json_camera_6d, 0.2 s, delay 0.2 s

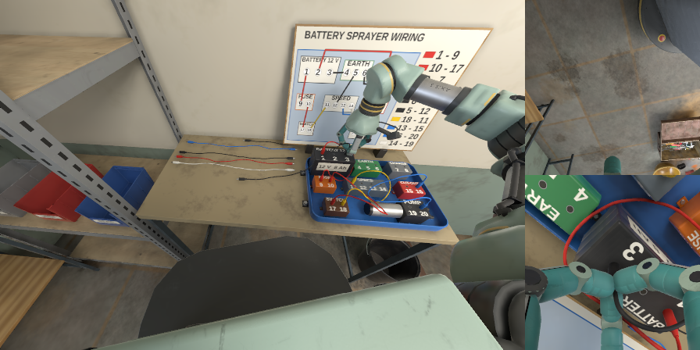R 300 -87 610, -1 64 77, -98 13 -12, 1, tips 0 -7 131, 9 4 132, -9 4 132. L -411 91 190, 0 64 77, 99 -13 11, 142, tips 0 82 147, 71 -41 147, -71 -41 147. Base. Head -10 50. Camera 530, 0 -64 -77
{"right": {"position": [0.300, -0.087, 0.610], "rotation": [0.173, 0.761, -0.625, -0.985, 0.129, -0.116], "gripper": 0.001, "thumb": [0.000, -0.007, 0.131], "index": [0.009, 0.004, 0.132], "middle": [-0.009, 0.004, 0.132]}, "left": {"position": [-0.411, 0.091, 0.190], "rotation": [-0.172, -0.755, 0.632, 0.985, -0.132, 0.111], "gripper": 0.142, "thumb": [0.000, 0.082, 0.147], "index": [0.071, -0.041, 0.147], "middle": [-0.071, -0.041, 0.147]}, "base": [0.000, 0.000, 0.000], "head": [-0.173, 0.874]}

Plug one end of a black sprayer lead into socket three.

{"right": {"position": [0.300, -0.089, 0.609], "rotation": [0.173, 0.757, -0.630, -0.985, 0.131, -0.112], "gripper": 0.018, "thumb": [0.000, -0.019, 0.133], "index": [0.016, 0.009, 0.132], "middle": [-0.016, 0.009, 0.133]}, "left": {"position": [-0.410, 0.090, 0.191], "rotation": [-0.173, -0.754, 0.633, 0.985, -0.131, 0.112], "gripper": 0.142, "thumb": [0.000, 0.082, 0.147], "index": [0.071, -0.041, 0.147], "middle": [-0.071, -0.041, 0.147]}, "base": [0.000, 0.000, 0.000], "head": [-0.173, 0.874]}
